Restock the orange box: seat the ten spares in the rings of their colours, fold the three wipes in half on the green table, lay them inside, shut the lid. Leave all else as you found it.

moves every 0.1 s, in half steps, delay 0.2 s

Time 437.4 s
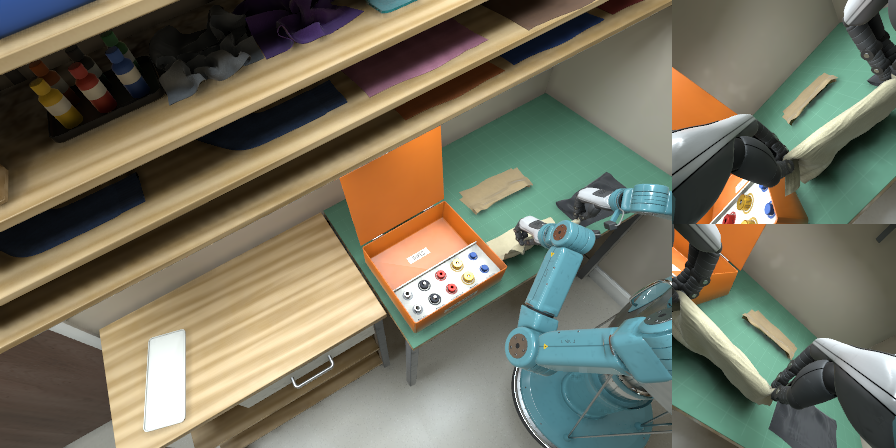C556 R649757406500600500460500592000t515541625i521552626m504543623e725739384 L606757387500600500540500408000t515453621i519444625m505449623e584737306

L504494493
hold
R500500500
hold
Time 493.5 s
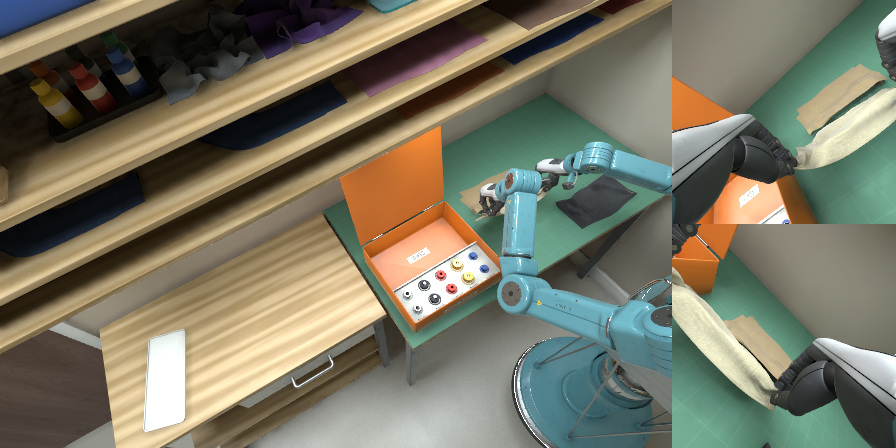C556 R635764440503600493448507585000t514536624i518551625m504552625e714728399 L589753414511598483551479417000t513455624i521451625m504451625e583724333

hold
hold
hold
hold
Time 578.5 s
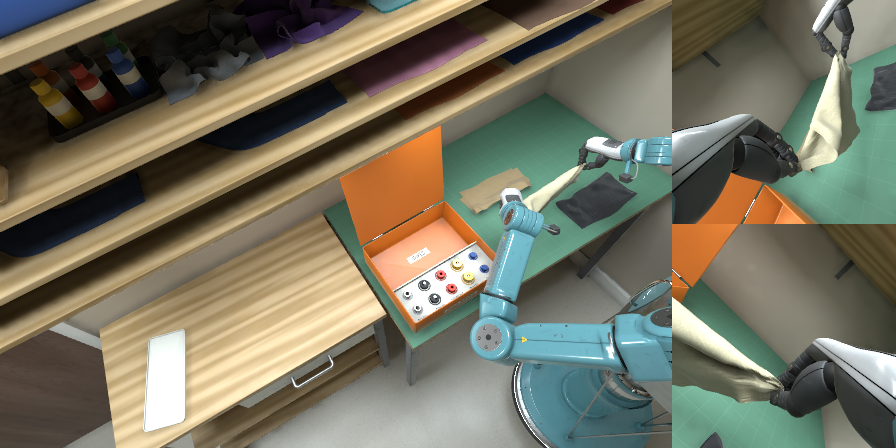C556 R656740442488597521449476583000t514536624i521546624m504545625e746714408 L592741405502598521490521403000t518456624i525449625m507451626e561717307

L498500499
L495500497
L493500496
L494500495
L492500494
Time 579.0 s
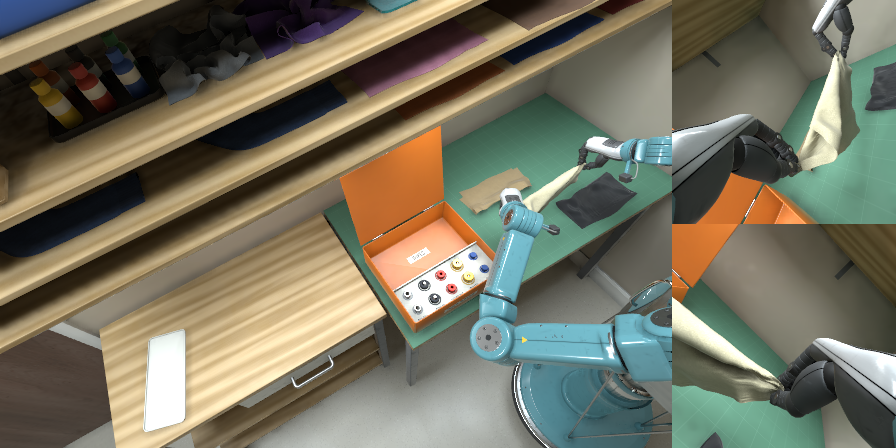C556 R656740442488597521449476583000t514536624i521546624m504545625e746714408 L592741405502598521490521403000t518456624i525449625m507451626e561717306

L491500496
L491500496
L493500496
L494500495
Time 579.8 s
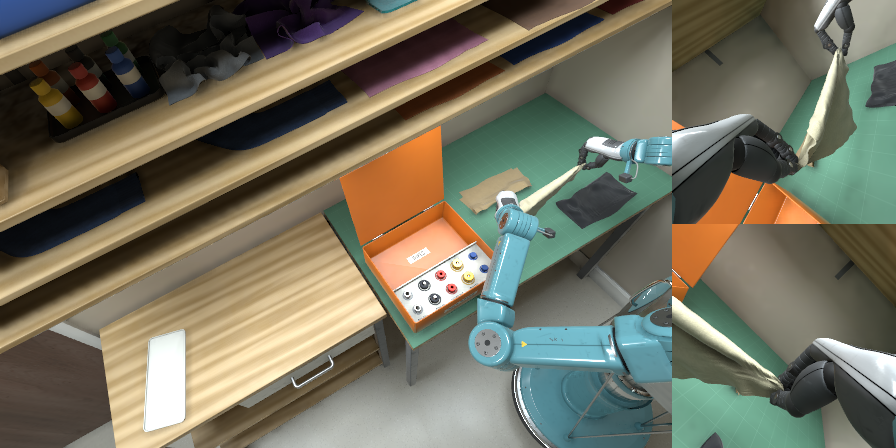C556 R656740442488597521449476583000t514536624i521546624m504545625e746714408 L589741403502598521490521403000t518456624i525449625m507451626e559716303

L494500495
L494500495
L491500496
L491500496498498499500
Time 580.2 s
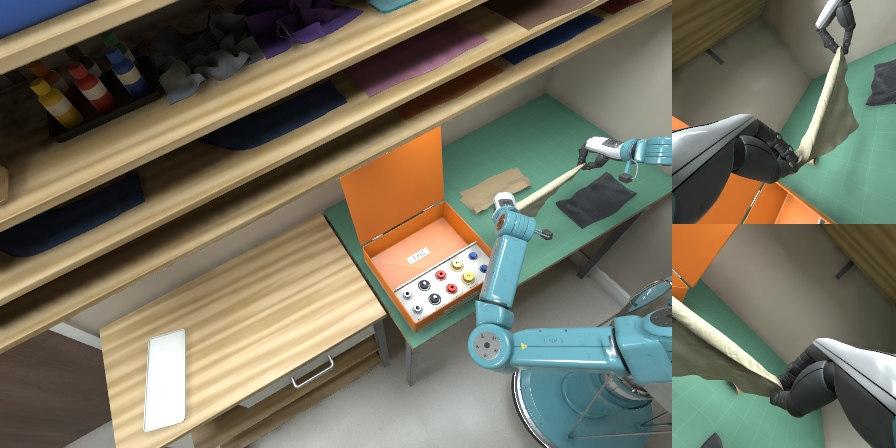C556 R655740442488597521449476583000t514536624i521546624m504545625e746714408 L587741402502598521490521403000t518456624i525449625m507451626e559716302

L491500496
L491500496
L491500496e493490492
L492500494
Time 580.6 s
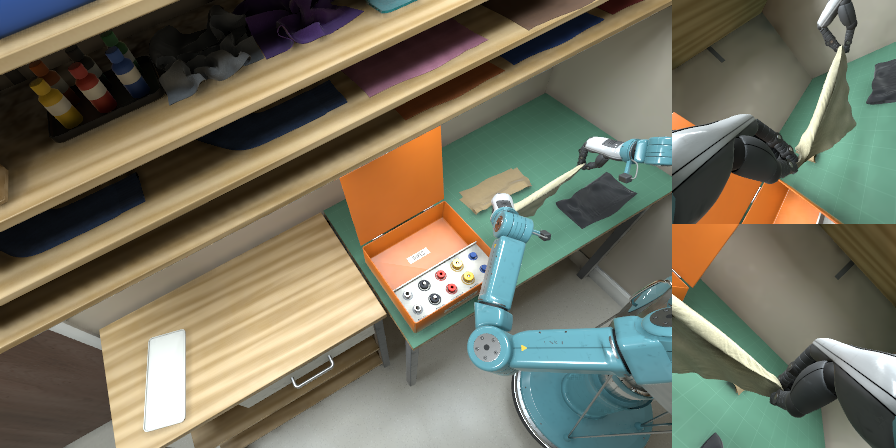C556 R655740442488597521449476583000t514536624i521546624m504545625e746714408 L585741401502598520491521403000t518456624i525449625m507451626e558715301

L492500494
L492500494
L491500496
L493500496
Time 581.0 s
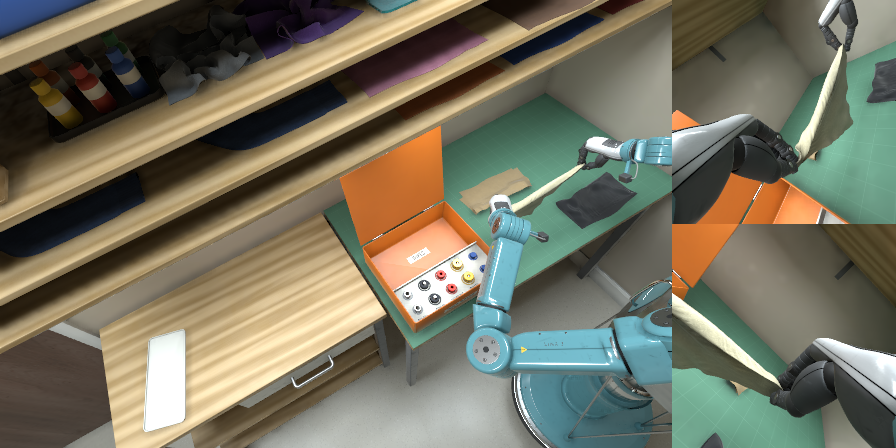C556 R655740442488597521449476583000t514536624i521546624m504545625e746714408 L584741400502598520491521403000t518456624i525449625m507451626e557713300

hold
hold
hold
R506500496t504526489i498483491m501493495 L504500497t500475488i495514494m498509495
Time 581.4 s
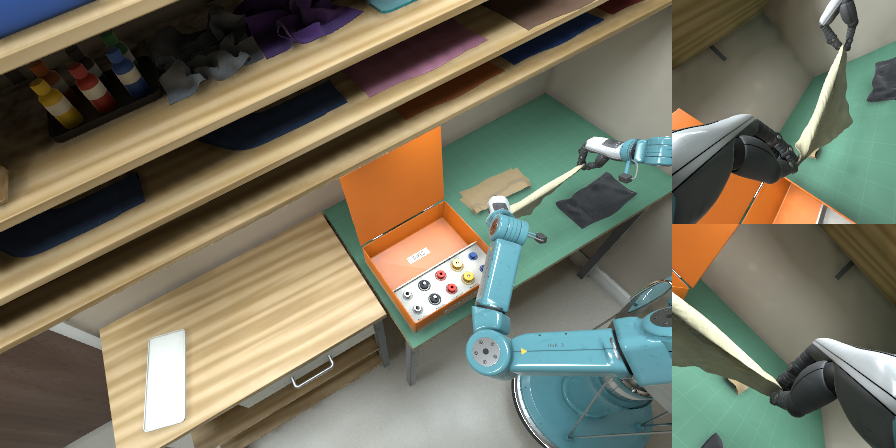C556 R655740442488597521449476583000t514536624i521546624m504545625e746714408 L583741399503598520491521403000t518456624i525449625m507451626e557713299

R509500491t503523491i498485492m501494496 L512500495t500478489i495512494m498508495
R513500486t503521492i498486493m501495497 L520500490t499480491i494510495m499507496
R515500483t503519493i498487494 L527502486t499481492
R517502479t502518493i498488494m499495497 L532502485t500483493
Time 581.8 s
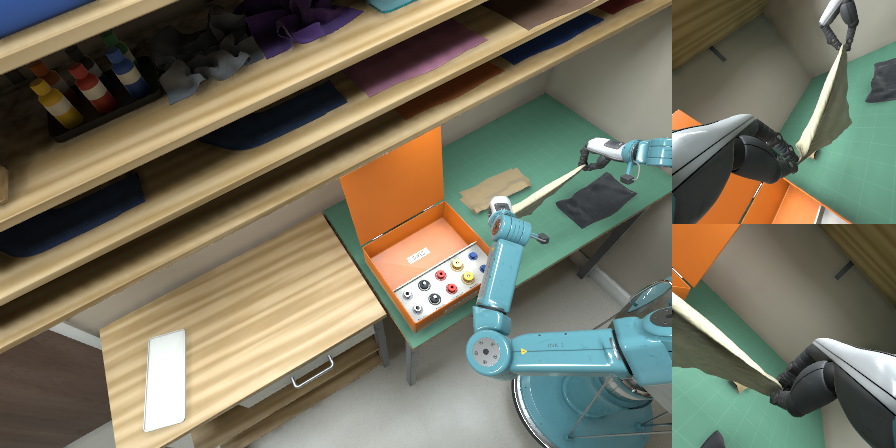C556 R656740441488597521449476583000t515536624i521547624m505545625e747715408 L585741399502598521491521403000t518456624i524449625m504452625e557713299

R518504478t502517494 L535502484i499512495
R518502478i499488495 L535502484t500484493i499512495m500505497
R518502478497500501500t503516495i501488495 L533502483501502503500i499511496
R517504479 L530504484t500485494
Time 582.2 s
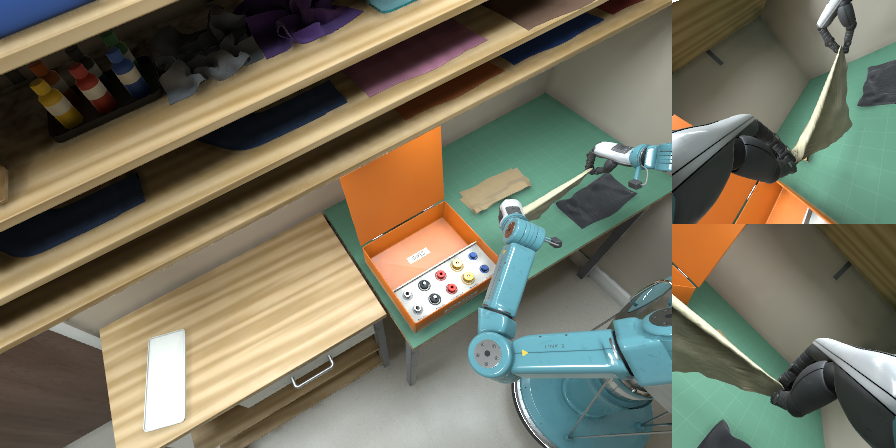C556 R660741437488597521449476583000t513536624i518548624m504545624e750715406 L591741395502598520491521403000t517455624i522447625m504452625e558715298

R518506482 L528506483
R517508484500498500500m500496498 L528508483498500499500
R519512485498496499500t504516495 L528512480496500500500
R518520486496496498500 L526520479
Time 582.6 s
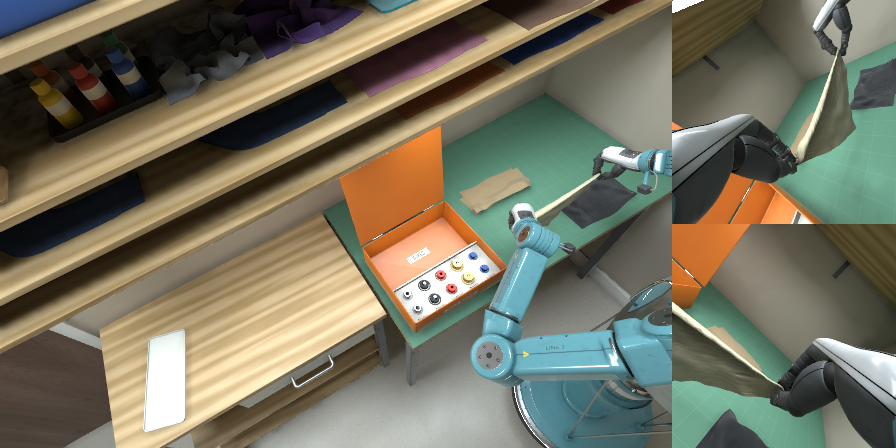C556 R664742432487597520449476583000t513536624i517547624m504545625e755715404 L598742392501598521491521403000t517455624i521447626m503452625e560718297

R517526488496496498500 L525524481496500500500
R512526495496496498500 L517528488496500500500
R504526502495496497500 L508526497496500500500
R496526513495498496500 L495526511
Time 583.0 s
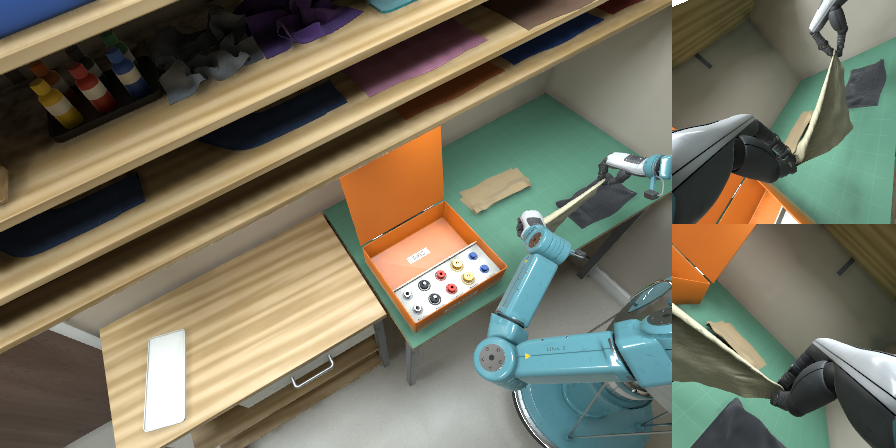C556 R667747430488598517446479582000t513536624i517547624m503545625e760714402 L603747388501598517491517402000t517455624i521447626m503452625e562721296

R488524521495498496500 L488524521497500501500
R484524528495498497500 L485524526496500500500
R482524531496498498500 L484524528496500500500
R483524530496498498500 L484524528
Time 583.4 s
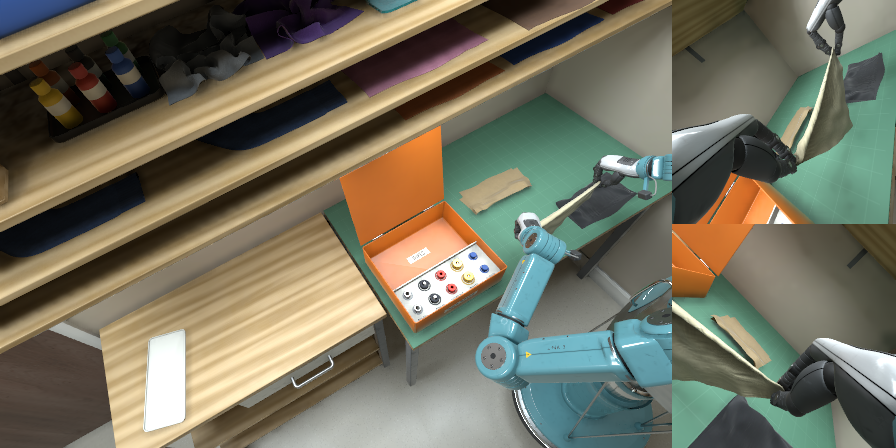C556 R665752433490599513444483581000t513536624i517547624m503545625e757715403 L602753391501599515491515402000t517455624i521447626m503452625e563722298

R483524525496498498500 L485524526497500501500
R486524524497500496500 L486522524497500501500
R486524524497500496500e480502510 L486524524497500501500
R486524524496500498500 L486524524497500501500
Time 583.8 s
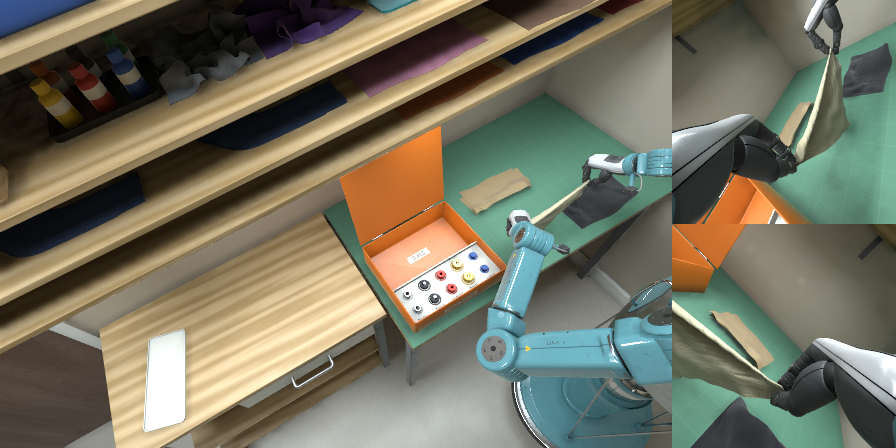C556 R662757439492599511443487581000t513536624i517547624m503545625e753717404 L598758397501599512491512401000t517455624i521446626m503452625e564723302

R486524524496500498500 L486524524497500501500
R486524524496500498500 L487524522497500501500
R488524525496500498500 L489524523497500501500t500486494
R488526525496500498500 L487524522496500500500
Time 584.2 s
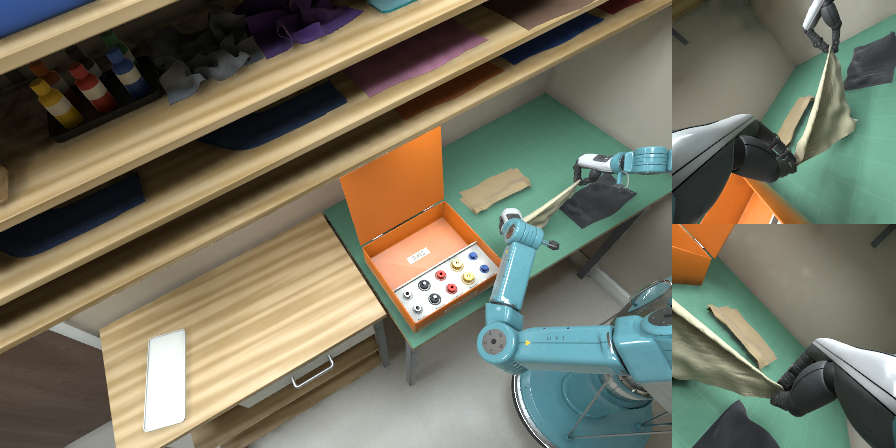C556 R660762443494599508443489582000t513536624i517547624m503545625e749717405 L596762401500599510491510401000t517455624i521446626m503452625e565723305

R488526525497500496500 L487522522
R487526522 L487522522497500501500
R487526522498500499500 L487524522497500501500
R487526522498500499500 L489524522
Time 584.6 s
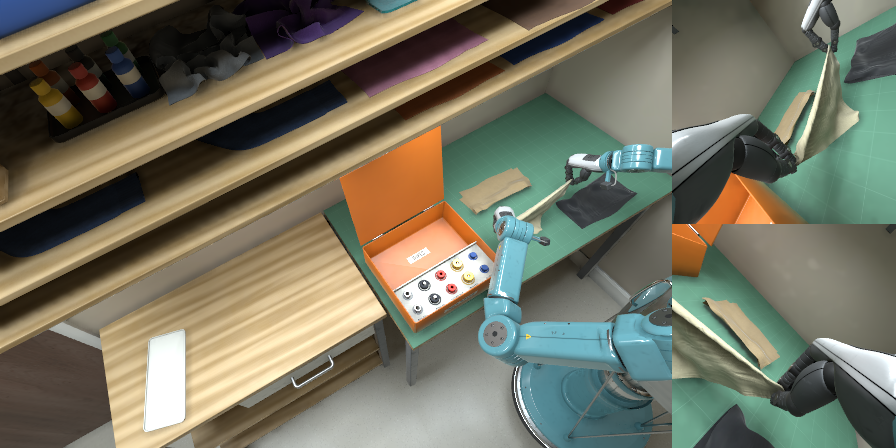C556 R657767449496600506443493582000t513536624i517547624m503545625e744718406 L593767406500600508490508401000t517455624i521446626m503452625e567724309

R487526522498500499500 L489522523497500501500
R485526522496500498500 L489522523
R487526522 L488522521497500501500
R488524521498500499500 L489522517
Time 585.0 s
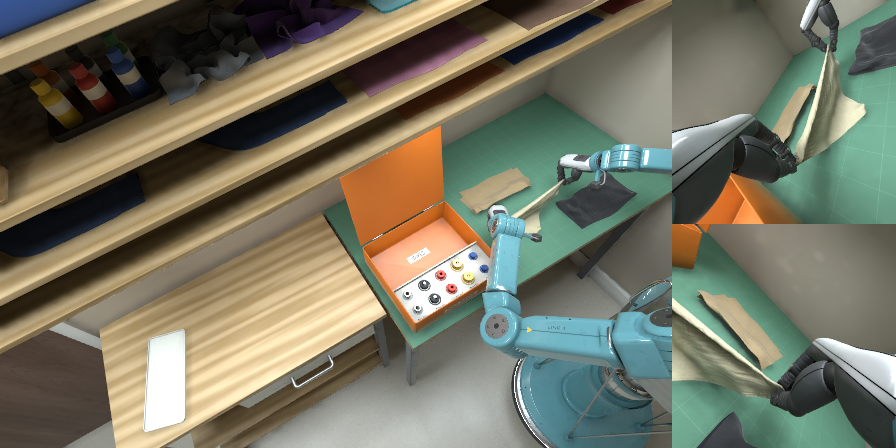C556 R654774454497600504443495582000t513536624i517547624m503545625e738720407 L590773411500600506490506401000t517455624i521446626m503452625e569724314

R489522517498500499500 L491518518497500501500
R491516513 L493514514
R493512510 L496510509
L496506503
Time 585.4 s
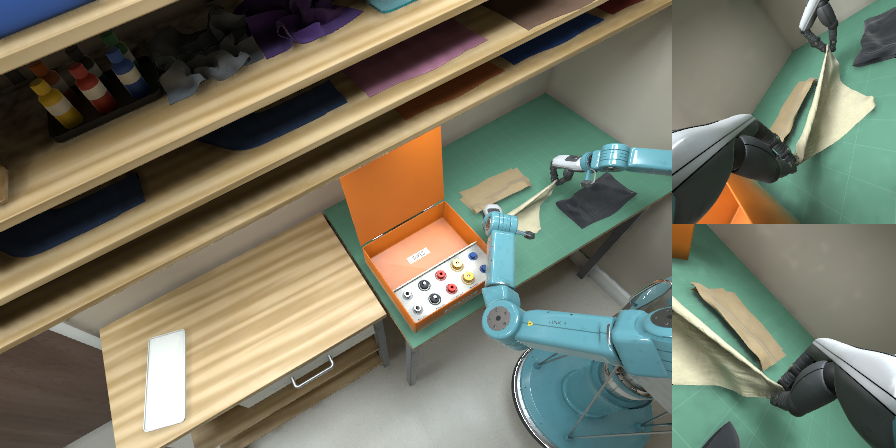C556 R651778457497600502443497582000t513536624i517547624m503545625e733720407 L589777415500600504490504401000t517455624i521446626m503452625e571724318

R499502502
hold
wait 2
R502492496 L502492496
R504484493 L504484493
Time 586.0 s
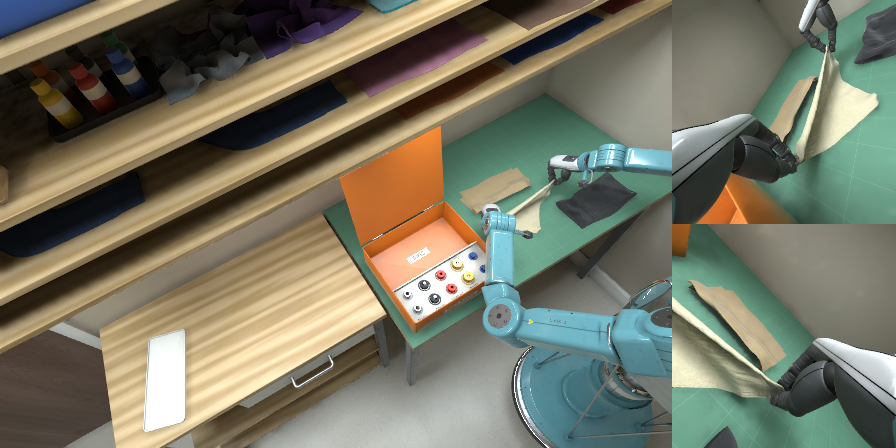C556 R651779458497600502443496582000t513536624i517547624m503545625e732721407 L588777415500600504490504401000t517455624i521446626m503452625e572724319

R506474487502500501500 L506476487503500499500
R506468483504500502500 L506470483
R508462479505500503500e528490502 L508464479504500500500
R510458476505500503500 L509462478505500498500
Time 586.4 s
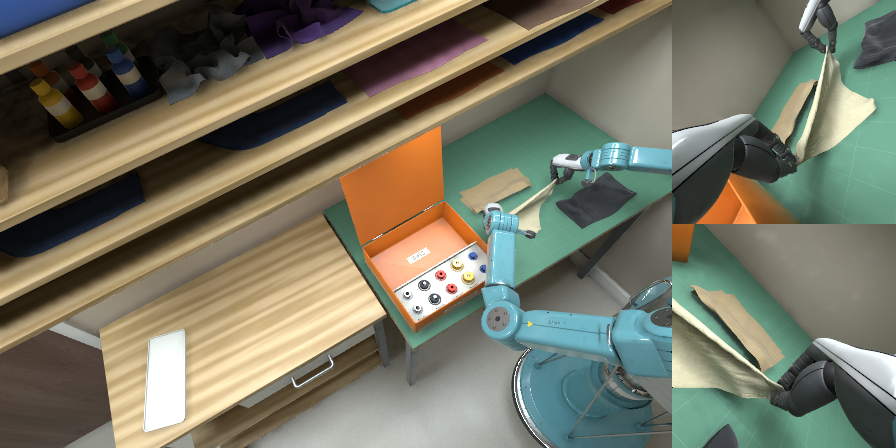C556 R652775456497600503443495582000t513536624i517547624m503545625e734720407 L589774413500600505490505401000t517455624i521446626m503452625e570724317

R511458474505500503500 L510462476505500498500e479490474
R511462472504500502500 L509462473505500498500
R511462472504500502500 L510464471504500500500
R511464470504500502500 L511466472505500498500
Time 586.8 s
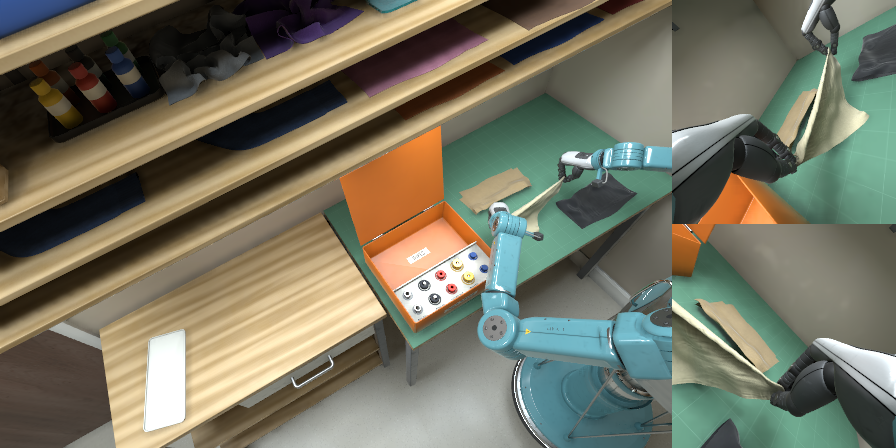C556 R654766451495600508443490582000t513536624i517547624m503545625e741718407 L591765408501600509490509401000t517455624i521446626m503452625e566722310

R511466468505502503500 L511468470
R511466468505502503500 L509468469504500500500
R512466466505502504500 L511468468504500500500
R513468464505502504500 L512470466505500498500
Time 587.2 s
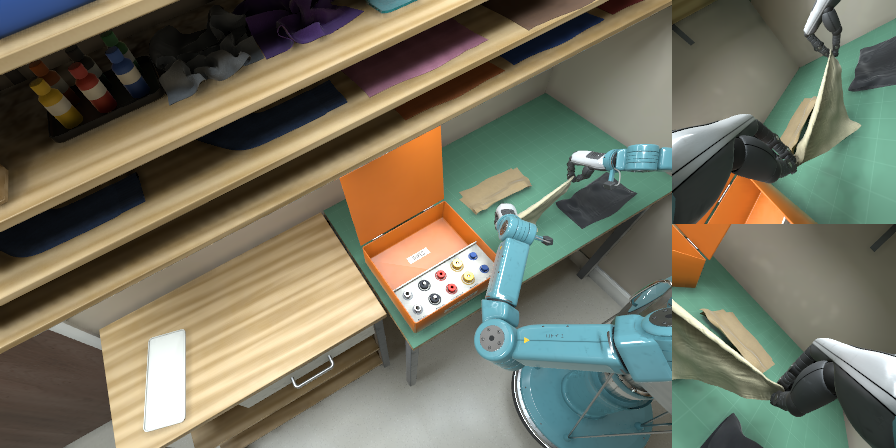C556 R656758444493599512444486582000t513536624i517547624m503545625e746718406 L593757402501599513491513401000t517455624i521447626m503452625e563721305

R512472461505502503500 L510472465505500498500
R515472461505504503500 L510474465504500500500
R515476461505504503500 L510478465504500500500
R515478461505502503500e516498495 L512482466504500500500
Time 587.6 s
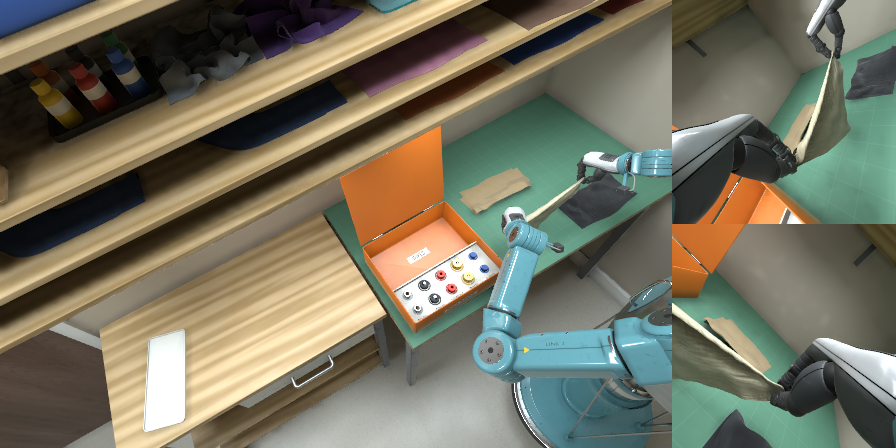C556 R659752436490598516446481582000t513536624i517547624m503545625e750718404 L596751395502599517491517402000t517455624i521447626m503452625e561720298

R515484461505502503500e516498495 L511484470
R515486465504502502500 L509488473503500499500
R511490472502502501500 L508492479
R508494479502502501500 L505496485
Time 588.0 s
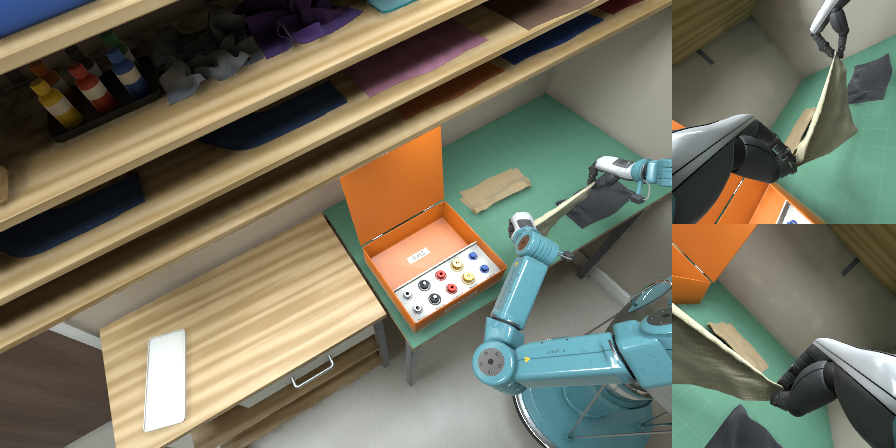C556 R662748428488597520448477582000t513536624i517547624m503545625e753718403 L598748388502598520491520402000t517455624i521447626m503452625e560718292

R505498489 L504498493
hold
L500500500
hold
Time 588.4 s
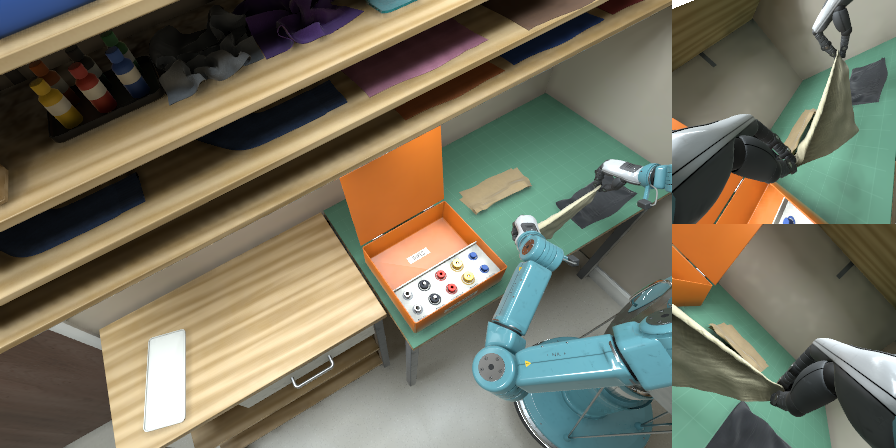C556 R663747426488597521449476583000t513535624i517547624m503545625e754718402 L599747386502598520491520402000t517455624i521447626m503452625e559718291

hold
hold
hold
hold
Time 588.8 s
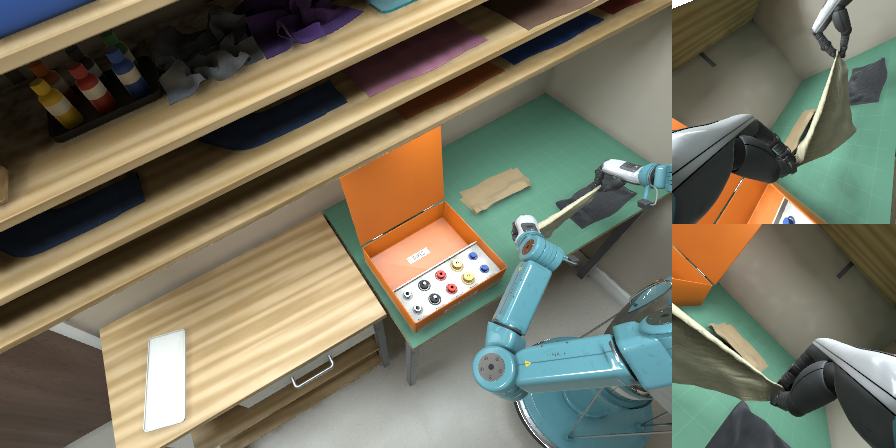C556 R663747426488597521449476583000t513535624i517547624m503545625e754718402 L599747386502598520491520402000t517455624i521447626m503452625e559718291

hold
hold
hold
hold
R496494507 L496494507
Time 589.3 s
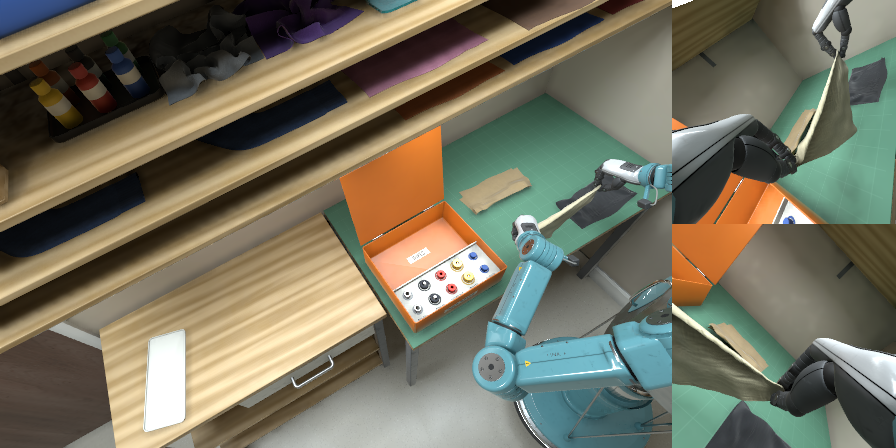C556 R663747426488597521449476583000t513535624i517547624m503545625e754718402 L599747386502598520491520402000t517455624i521447626m503452625e559718291

R492488516 L492488516
R488482525 L486482529
R484480532499500502500 L484480537
R481476539 L479476543502500501500
R478476545 L477476547
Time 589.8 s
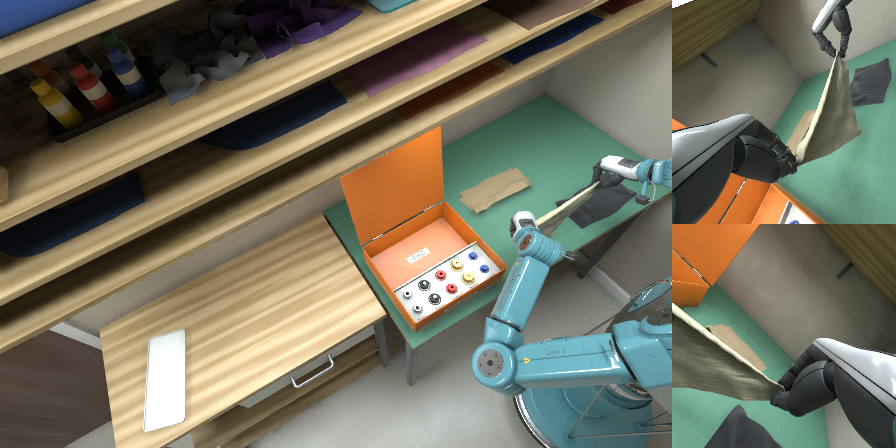C556 R661744430488597521449476583000t513535624i517547624m503545625e751717404 L597744390502598520491520402000t517455624i521447626m503452625e559717295

R477480547 L475480550
R475484546 L475484550
R475490546502498501500 L475490550503500499500
R475494546 L474494549
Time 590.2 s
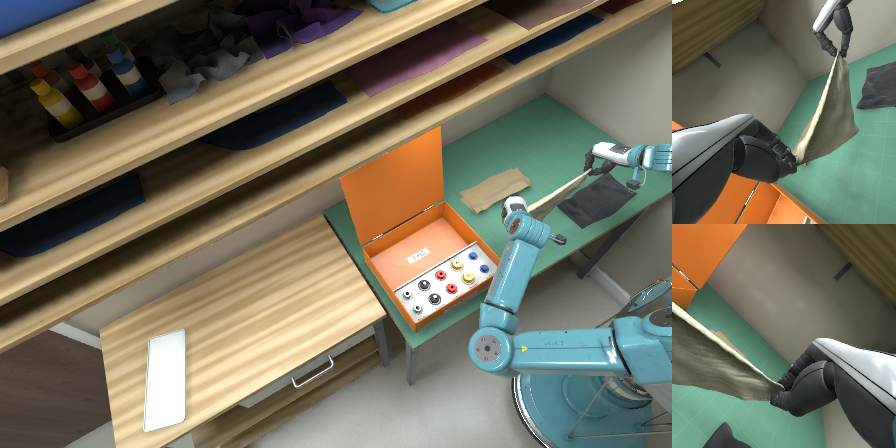C556 R657740438488597520449476583000t513535624i517547624m503545625e748716407 L593740399502598520491520403000t517455624i521447626m503452625e559716302

R474498548e476490513 L474500549
R473500547501500503500e476490513 L473500551504500502500
R473502547503500504500 L473502551
R474502548504500502500 L471504550504500500500
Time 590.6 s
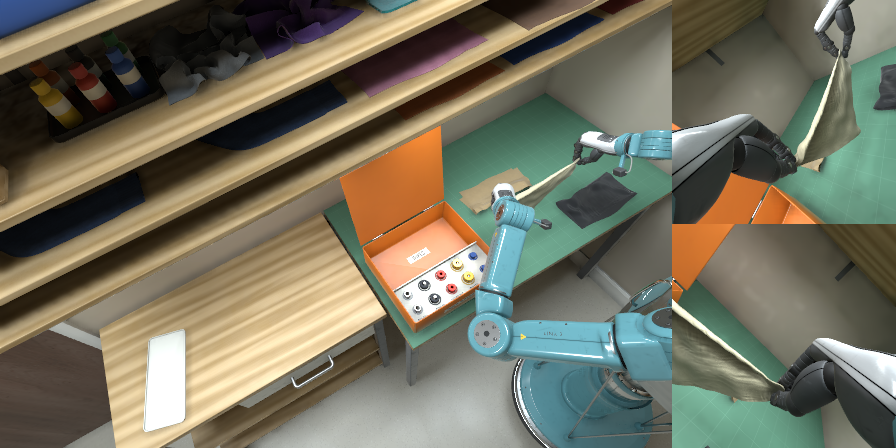C556 R651739449487597521449476582000t513535624i517547624m503545625e741713411 L587739411502598521491522403000t517456624i521447626m503452625e560715311

R476504544504500502500 L474504548
R479506539 L477504542
R482506531 L482506531502500501500
R487504522502500501500 L487504522
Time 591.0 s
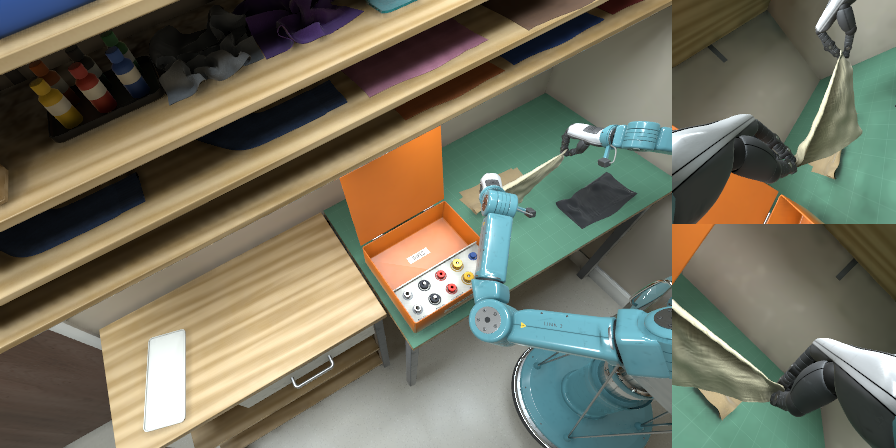C556 R646739458486596522449474582000t513535624i518547624m503545625e735713412 L581740421502597523491524403000t517456624i521447626m503452625e562713318

R492502512 L492502512
R498500504 L497500505
hold
hold
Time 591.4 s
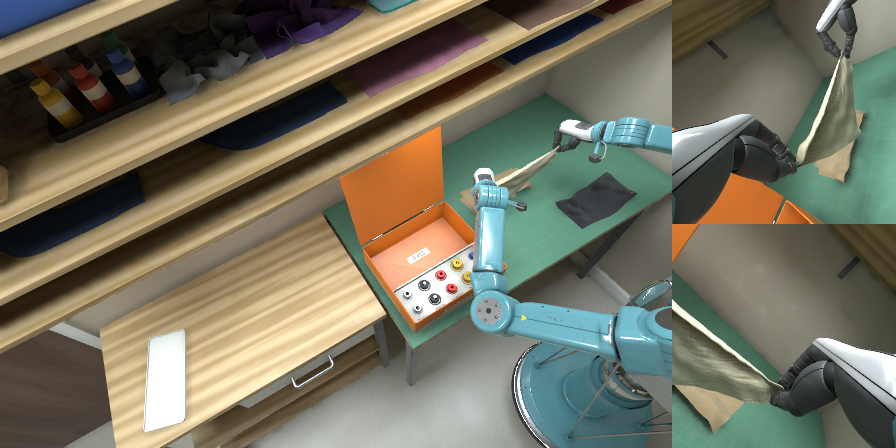C556 R643740462485596523449473582000t513535624i518547624m503545625e733713412 L578741425502597524490524403000t517456624i521447626m503452625e563713321

hold
hold
R502506496 L502504496
R503510495 L504510495
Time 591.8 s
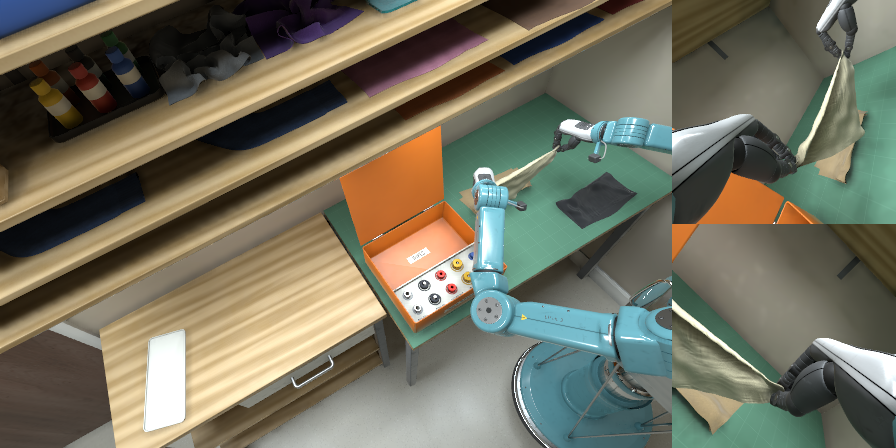C556 R643740462485596523449473582000t513535624i518547624m503545625e733713412 L578741426502597524490524403000t517456624i521447626m503452625e563713321

R506516492 L506516492
R508520488498502499500 L508522488498500499500
R510524485 L510524485
R509522482499500497500 L512522484498498499500
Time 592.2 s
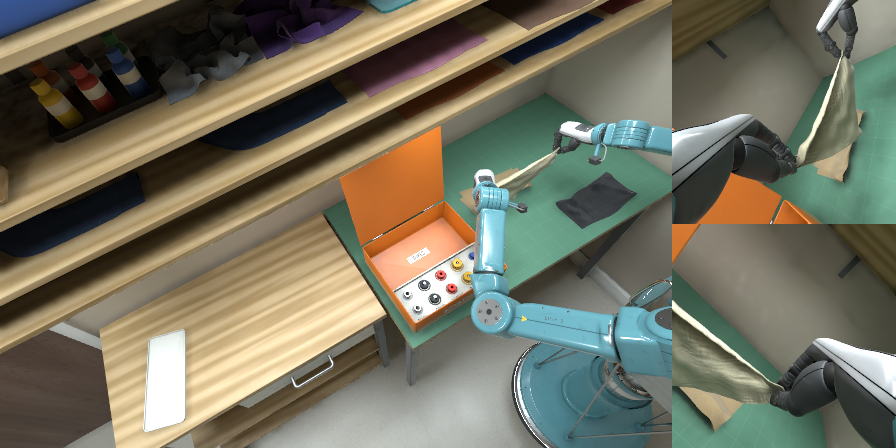C556 R644743461485596523449473582000t513535624i518547624m503545625e734714411 L579743424502597524491524403000t517456624i521447626m503452625e564715319

R511520478499500497500 L514520480
R513518478496500498500 L513516478497500501500
R514516476496500498500 L514516476
R514514476 L514514476496500500500
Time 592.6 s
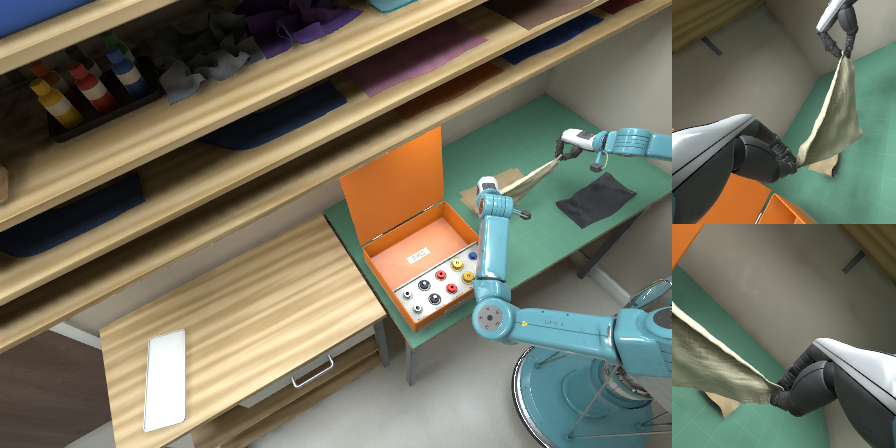C556 R646747458487597522450474582000t513535624i518547624m503545625e736716410 L582747421502597523491523403000t517456624i521447626m503452625e564717317

R515512474496500498500e517500497 L517514475
R515512474496500498500 L518510473
R515512474496500498500 L516512472498500499500
R516512472497500496500 L516512472496500500500
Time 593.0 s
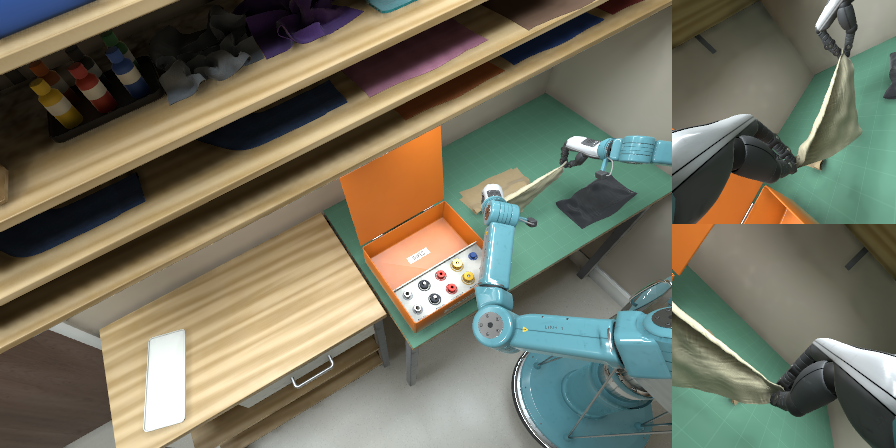C556 R649750452488597520449476583000t513535624i517547624m503545625e739717408 L585750416502598521491521403000t517456624i521447626m503452625e564718313

R515510474497500496500 L516512472e495500482
R514512476496500498500 L516512472
R514512476496500498500 L515514474498500499500
R513514478496500498500 L516516477496500500500
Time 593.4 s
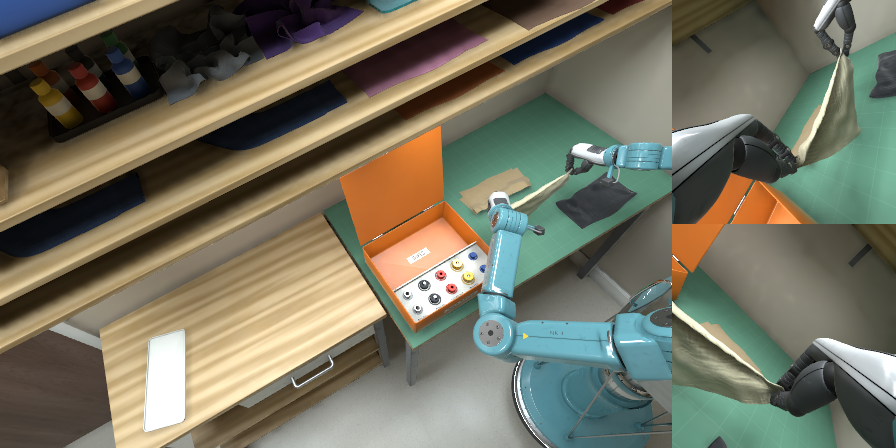C556 R652752447489598518449479583000t513536624i517547624m503545625e743718407 L588753410502598519491519402000t517456624i521447626m503452625e563720309

R511516478496500498500 L515516478
R510516480496500498500 L515518478496502500500
R510518480496500498500 L515520478496502500500
R511520481496500498500 L514522480496500500500
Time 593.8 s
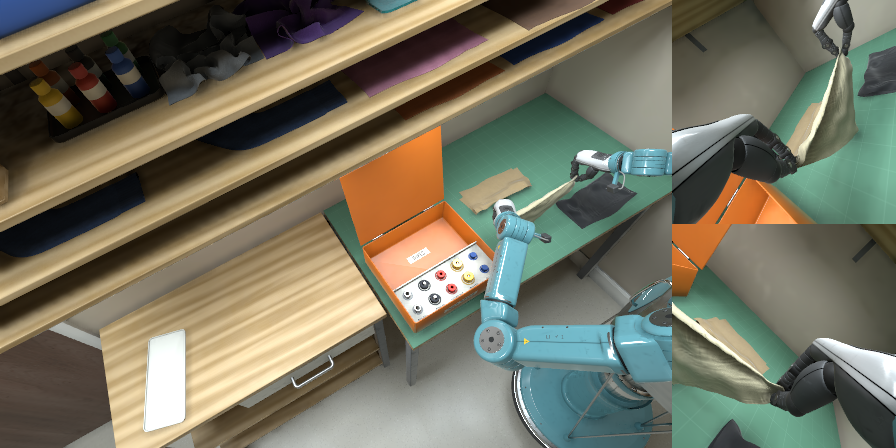C556 R655755441491598515449482584000t513536624i517547624m503545625e746720405 L592756404502599517491517402000t517455624i521447626m503452625e564721304

R511520481497500496500 L514524480
R510520480497500496500 L514522480496500500500
R507520481496500498500 L514522480496500500500
R508518484496500498500 L513524482496500500500
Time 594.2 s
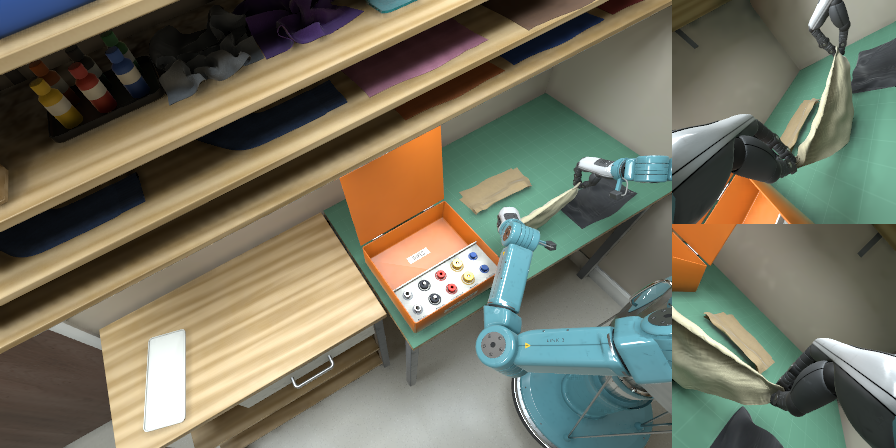C556 R657759438492599514449484584000t513536624i517547624m503545625e747721403 L595760400502599514491515401000t517455624i521447626m503452625e564723302

R508518484496500498500 L513524482496500500500
R508518484496500498500 L513524482
R505518485496500498500 L512524484496500503500
R505518485496500498500 L511526483495500502500
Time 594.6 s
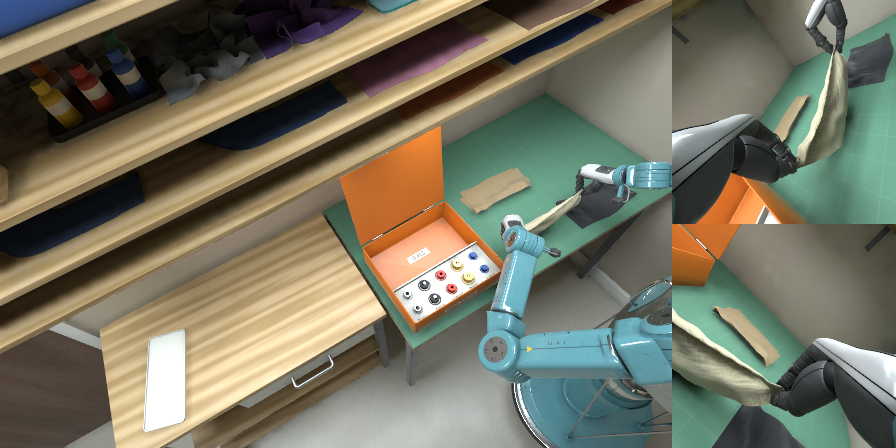C556 R659763433494599511448487585000t513536624i517547624m503545625e749722401 L598766396502599511491511401000t517455624i521447626m503452625e566725299

R505518485495500497500 L511526483496500500500
R505516485 L511528483496500500500
R505516485497500496500 L512528484496500500500
R505516485497500496500e502500501 L512526486496500500500
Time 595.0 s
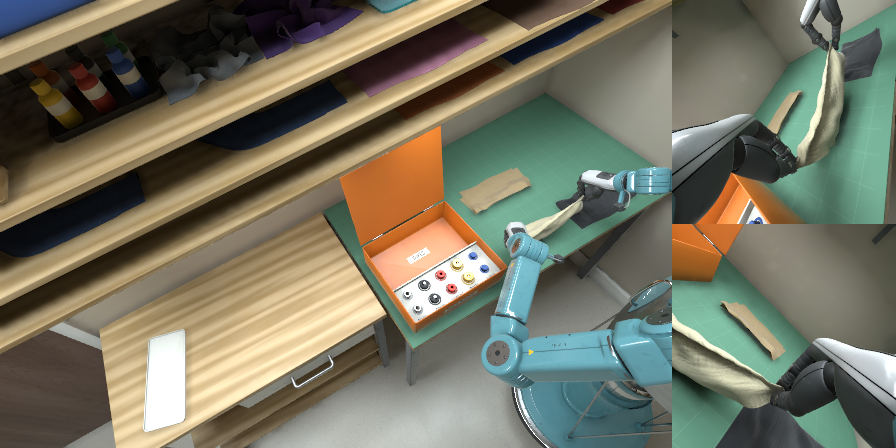C556 R660767431495600508448490585000t513536624i517547624m503545625e749723400 L600770393501600508491508401000t517455624i521446626m503452625e567726298

R502514487496500498500 L509526487
R503512490496500498500 L508524488497500501500
R503510490 L506518492497500501500
R501508494498500499500 L504512495497500501500
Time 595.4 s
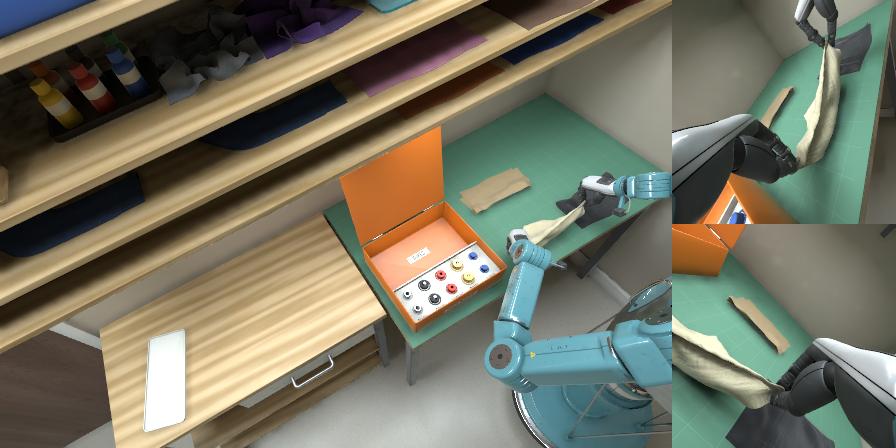C556 R662770428497600506448493585000t513536624i517547624m503545625e750724399 L602776389501600505491506401000t517455624i521446626m503452625e569728296

R499504497 L502508496
hold
L500500500
hold
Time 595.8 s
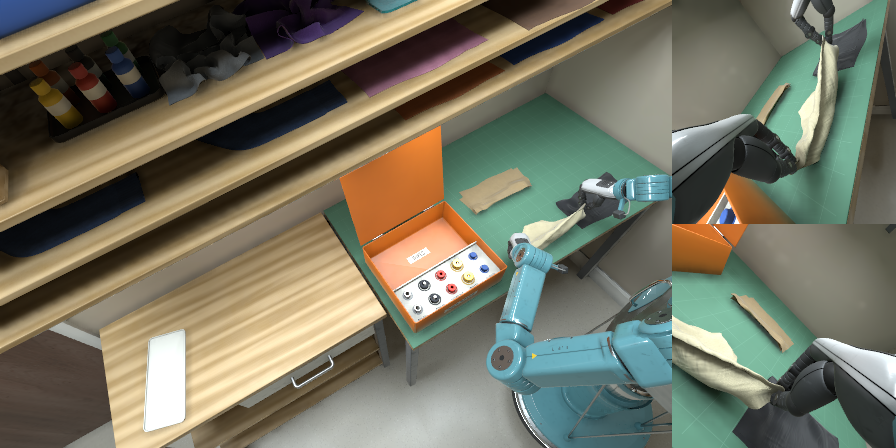C556 R662772426497600505448495585000t513536624i517547624m503545625e750724399 L603779388501600504491504400000t517455624i521446626m503452625e570729296

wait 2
R502492501 L500488500
R502484501502500501500 L497476501503500499500
R501474503504500502500 L495464502504500500500
R499470506505500503500 L493456505504500500500
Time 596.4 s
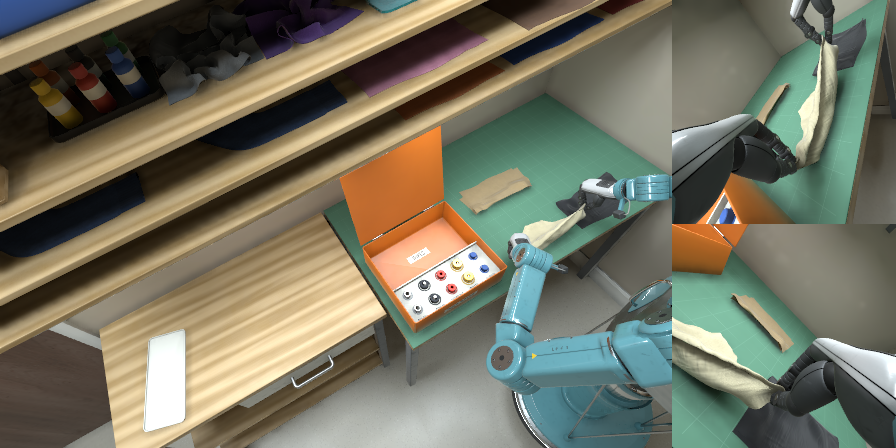C556 R662770426497600505448494585000t513536624i517547624m503545625e750724399 L603777388501600504491504400000t517455624i521446626m503452625e569729296

R499466511505498503500 L490448511504500500500
R497464514505498504500 L488446514507500499500
R496464518505500504500 L487450518507500499500
R494466517505500503500 L484454519506500501500
